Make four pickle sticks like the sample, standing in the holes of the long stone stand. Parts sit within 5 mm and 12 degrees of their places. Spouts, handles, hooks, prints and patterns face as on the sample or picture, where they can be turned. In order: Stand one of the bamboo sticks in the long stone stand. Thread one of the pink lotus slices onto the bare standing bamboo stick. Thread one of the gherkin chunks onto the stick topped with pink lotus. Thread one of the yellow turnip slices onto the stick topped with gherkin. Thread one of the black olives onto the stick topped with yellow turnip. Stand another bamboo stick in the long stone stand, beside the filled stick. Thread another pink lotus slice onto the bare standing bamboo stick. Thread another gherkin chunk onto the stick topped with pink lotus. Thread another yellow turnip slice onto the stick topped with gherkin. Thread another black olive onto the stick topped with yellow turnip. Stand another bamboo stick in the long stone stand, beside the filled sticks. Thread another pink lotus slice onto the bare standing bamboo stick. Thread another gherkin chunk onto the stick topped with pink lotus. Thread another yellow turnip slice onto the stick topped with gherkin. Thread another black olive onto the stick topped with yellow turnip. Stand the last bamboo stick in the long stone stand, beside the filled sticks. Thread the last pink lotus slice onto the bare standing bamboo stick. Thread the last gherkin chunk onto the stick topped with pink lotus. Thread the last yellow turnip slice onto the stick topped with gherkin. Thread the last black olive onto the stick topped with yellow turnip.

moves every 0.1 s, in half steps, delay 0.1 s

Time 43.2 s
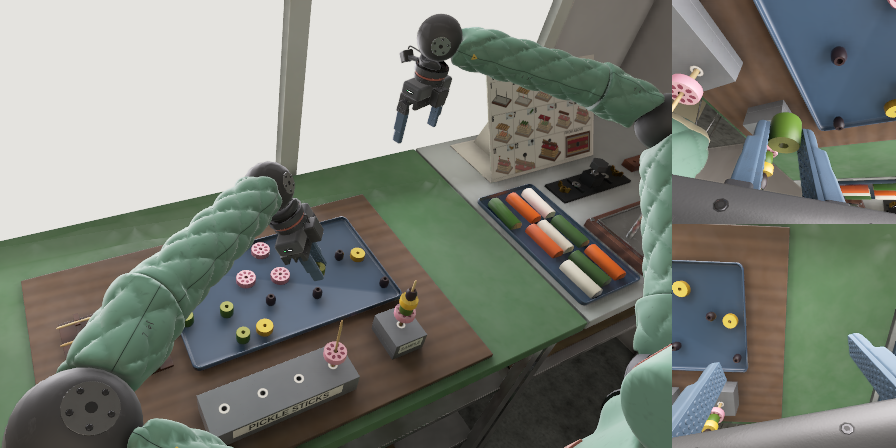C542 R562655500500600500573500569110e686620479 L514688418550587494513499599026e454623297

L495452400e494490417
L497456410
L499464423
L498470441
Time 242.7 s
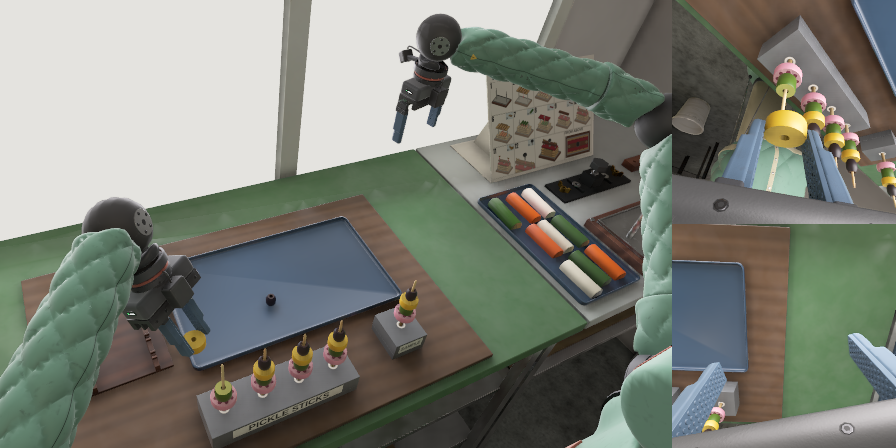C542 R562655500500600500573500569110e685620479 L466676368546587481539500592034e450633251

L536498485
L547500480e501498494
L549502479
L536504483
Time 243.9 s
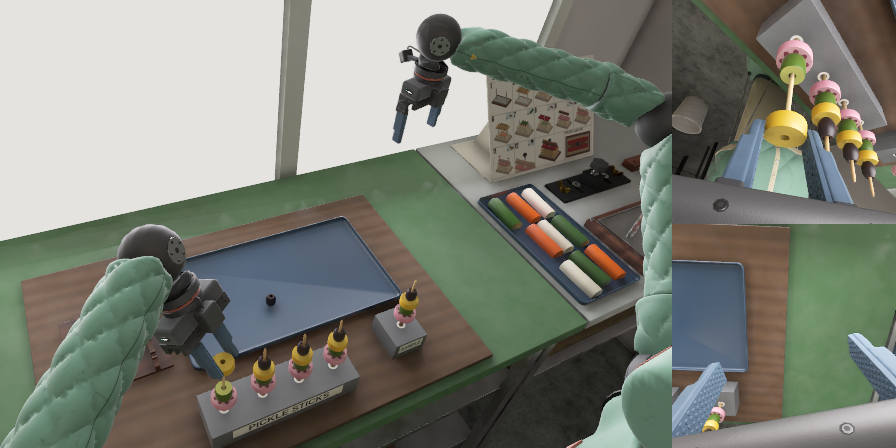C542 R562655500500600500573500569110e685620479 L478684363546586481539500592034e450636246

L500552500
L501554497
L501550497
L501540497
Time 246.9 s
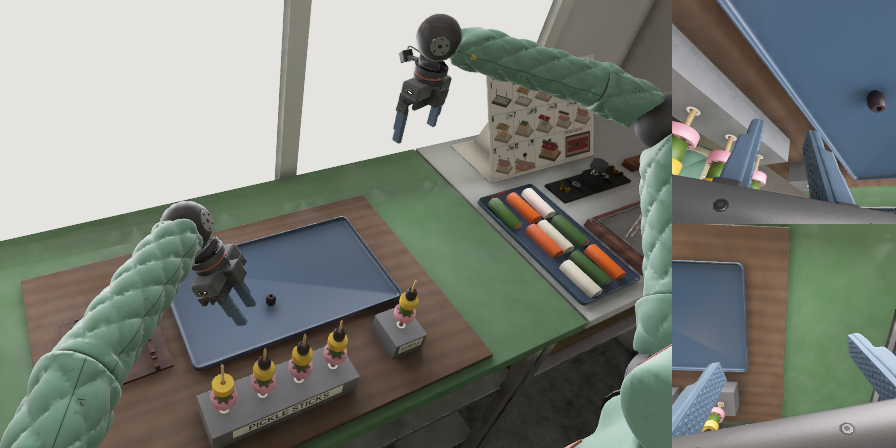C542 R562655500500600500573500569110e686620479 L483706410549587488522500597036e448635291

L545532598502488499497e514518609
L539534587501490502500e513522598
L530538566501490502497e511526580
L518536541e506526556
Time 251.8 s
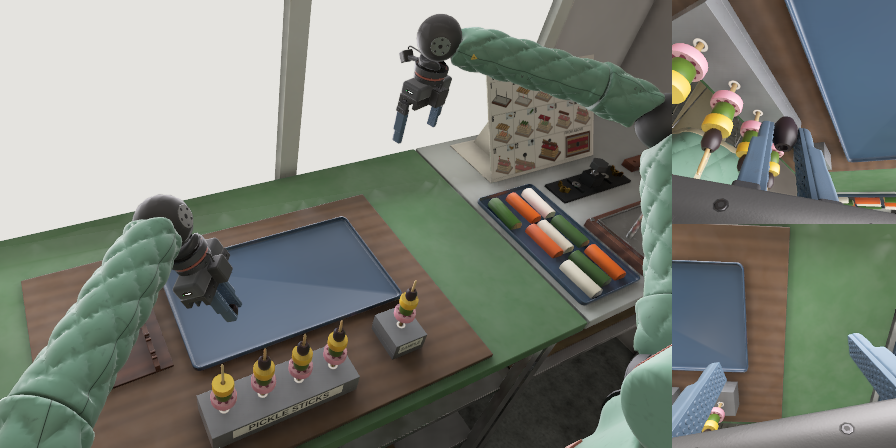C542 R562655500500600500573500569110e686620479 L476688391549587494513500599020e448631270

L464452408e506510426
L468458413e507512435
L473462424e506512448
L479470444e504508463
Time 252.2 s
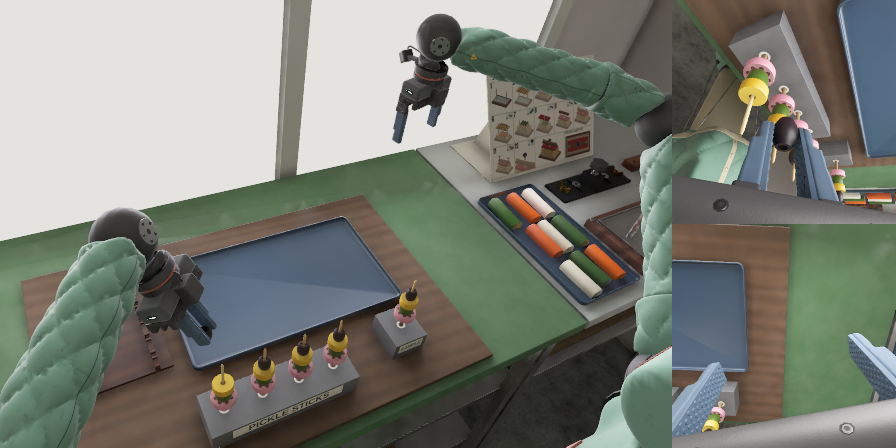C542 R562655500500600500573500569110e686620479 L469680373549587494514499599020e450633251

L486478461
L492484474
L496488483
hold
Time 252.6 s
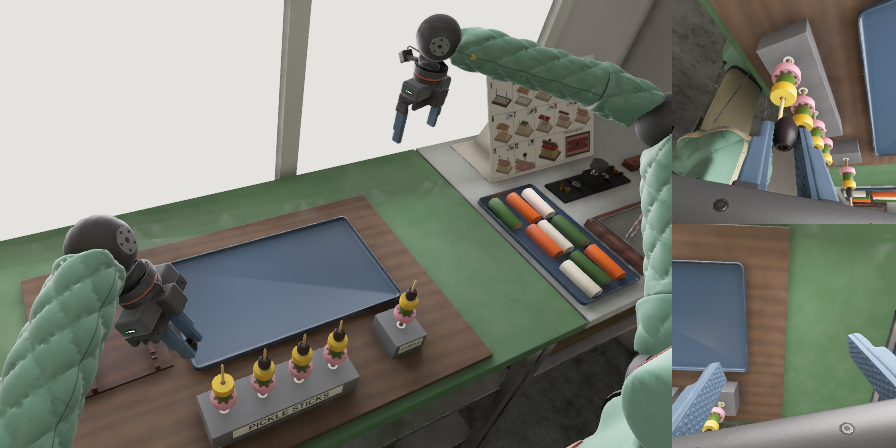C542 R562655500500600500573500569110e685620479 L465676365550587493514500599020e451635242

hold
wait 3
L504498499
L506498501
hold
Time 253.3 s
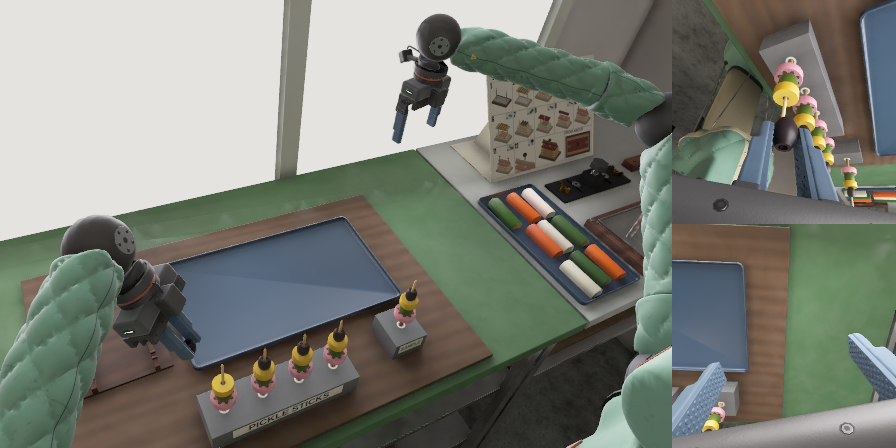C542 R562655500500600500573500569110e685620479 L465676365550587493514500599020e451635242

hold
hold
L518498498
L533498495
L548500492
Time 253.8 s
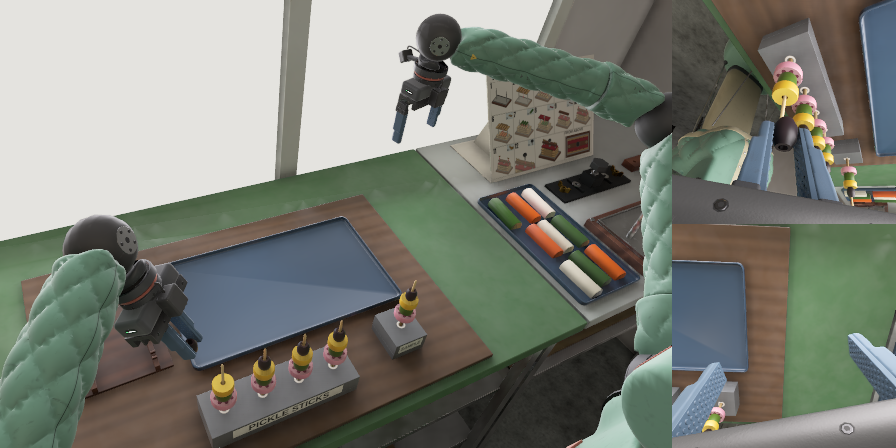C542 R562655500500600500573500569110e685620479 L467676365550587493514500599020e451635242

L552500491
L548504492
L533508495e500496510
L518514498
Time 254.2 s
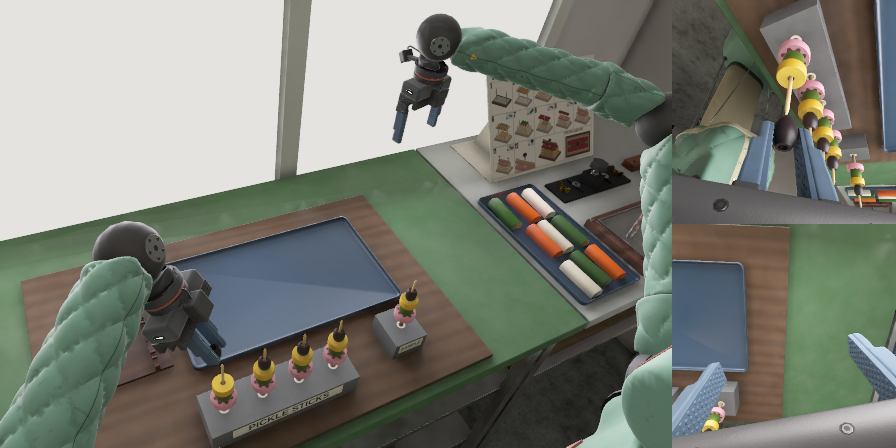C542 R562655500500600500573500569110e686620479 L476676363549587493514500599020e452635240

L509516499
L504518499
L502520499
L502526499
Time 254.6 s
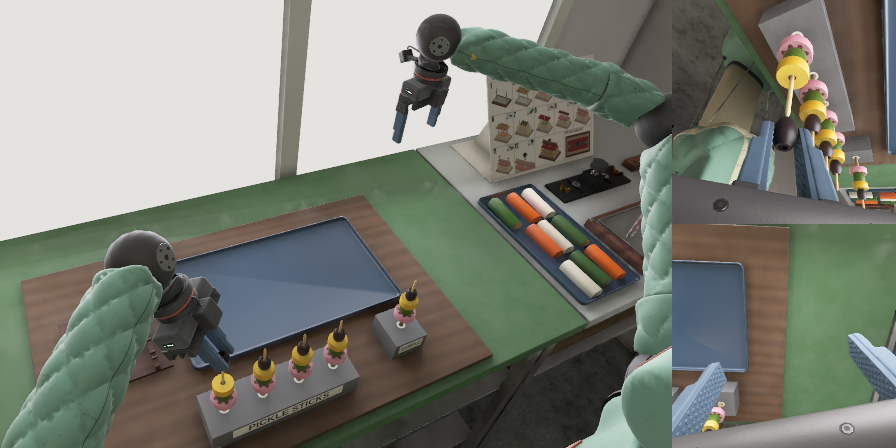C542 R562655500500600500573500569110e685620479 L478680363549587493514500599020e452636240

L502534499
L502544499
L502550499e492514513
L502544499e493508512
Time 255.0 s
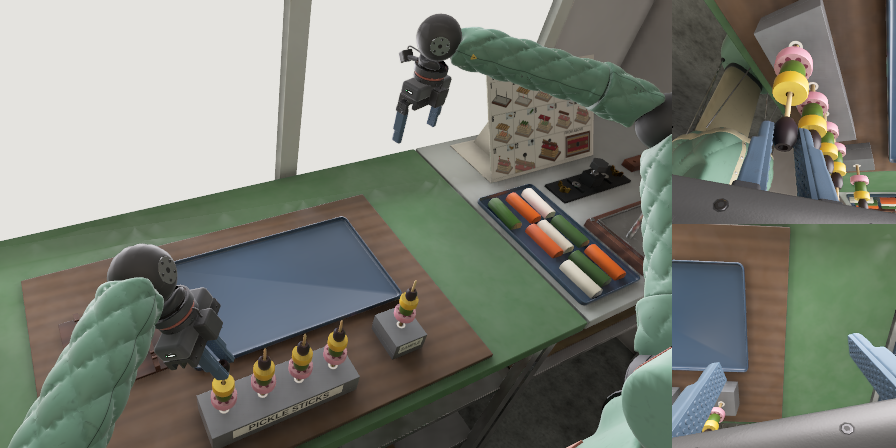C542 R562655500500600500573500569110e685620479 L478689363550587493514500599020e450640240

L502532499
L503516498
L503504498
hold
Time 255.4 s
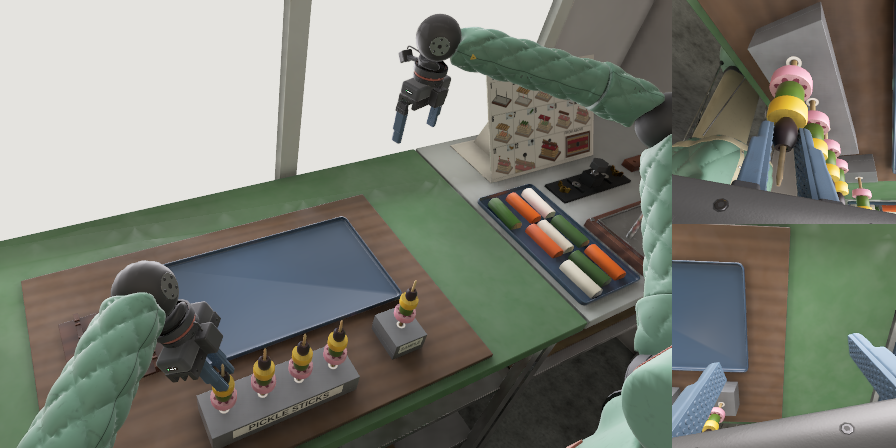C542 R562655500500600500573500569110e685620479 L478694363550587493514500599020e450641240

L502500499
L502500499500500500516
L502498499
hold
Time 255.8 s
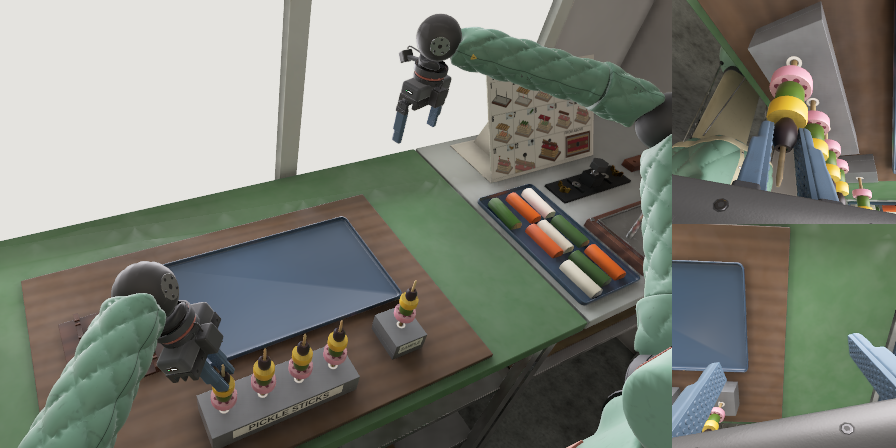C542 R562655500500600500573500569110e685620479 L478694363550587493514500599026e450641240

hold
hold
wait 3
L488490501
L473484504
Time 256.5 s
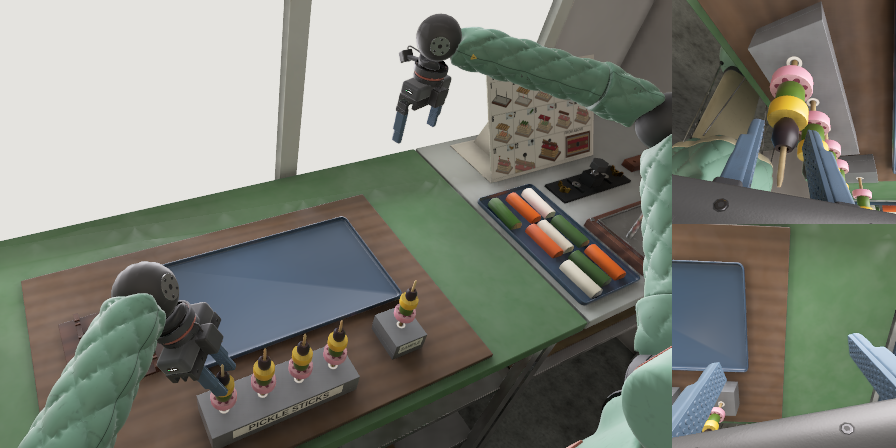C542 R562655500500600500573500569110e685620479 L478694363550587493514500599036e450641240

L456476506
L446470505500500500504
L440454507e498484526
L437438507e500476529
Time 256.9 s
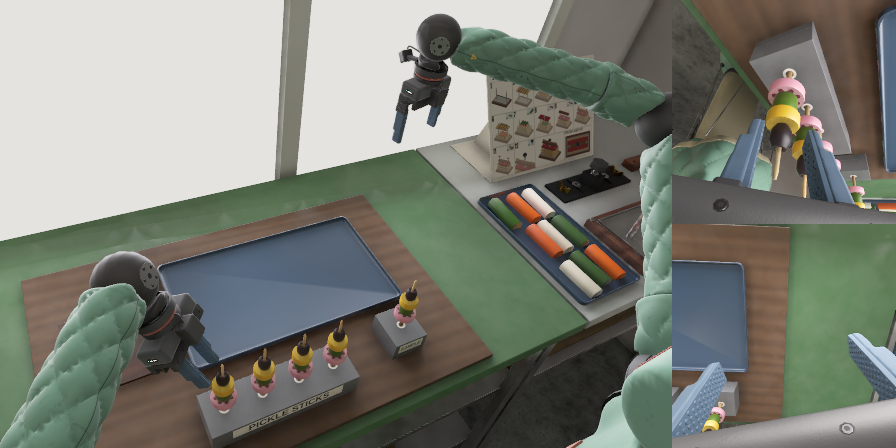C542 R562655500500600500573500569110e685620479 L469690364550586493514500599036e450640241

L442424508e501472530
L448422506e500478532
L458430506e500478532
L466440504e500480532
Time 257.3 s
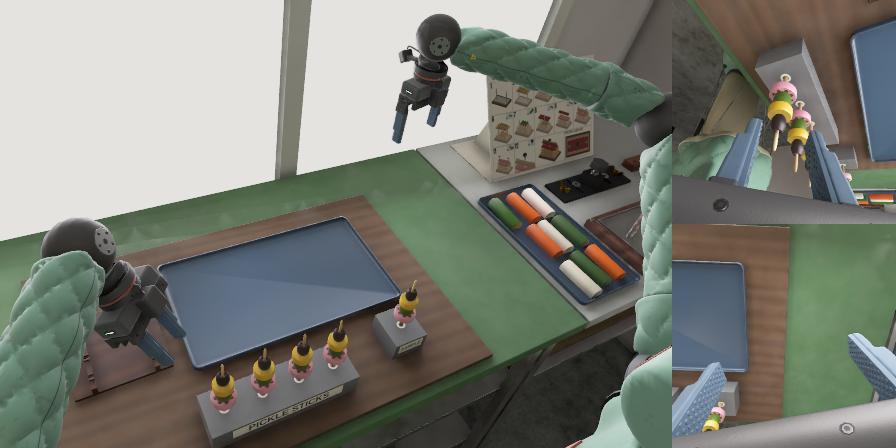C542 R562655500500600500573500569110e686620479 L456675366550586493514500599040e451634245

L477456501e499484527
L486470500
L496484501
hold
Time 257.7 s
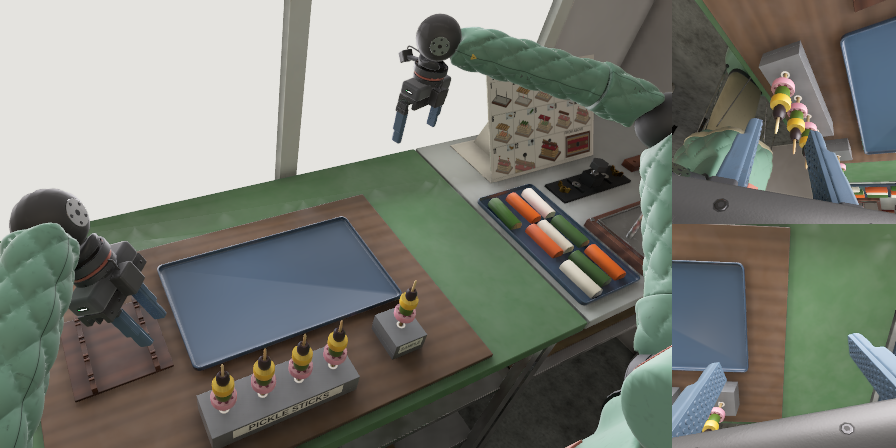C542 R562655500500600500573500569110e686620479 L451667367550586493514500599040e451632247

L502498499
L502498499
hold
hold
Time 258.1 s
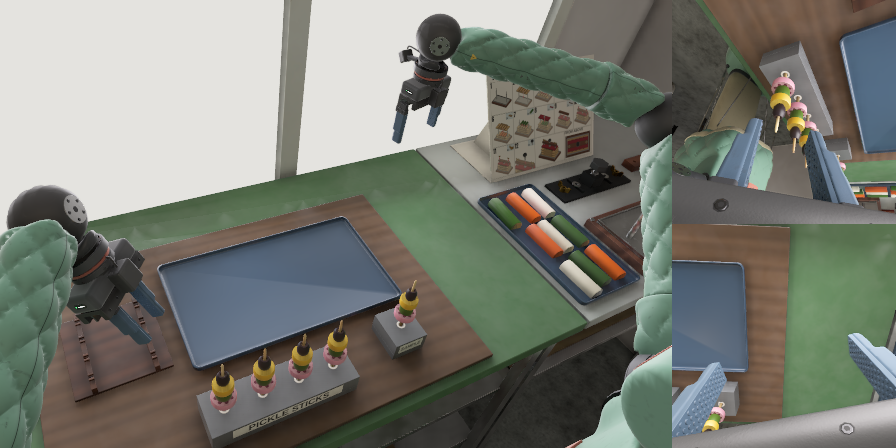C542 R562655500500600500573500569110e686620479 L451667367550586493514500599040e451632247

hold
hold
hold
hold
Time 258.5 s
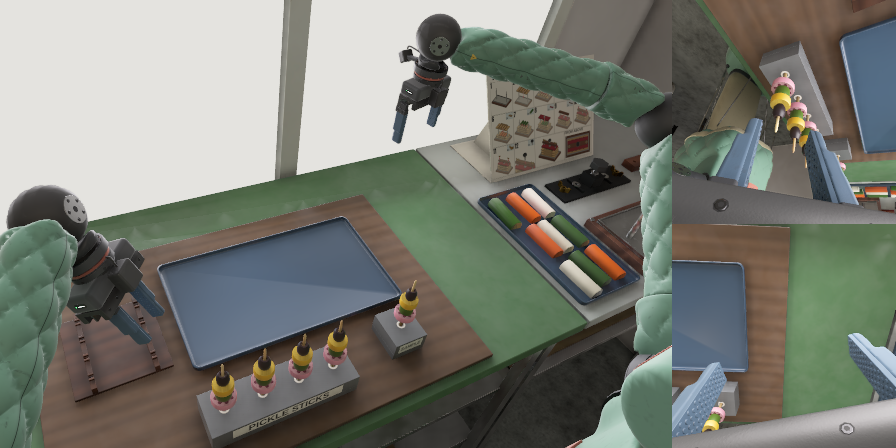C542 R562655500500600500573500569110e686620479 L451667367550586493514500599040e451632247

done
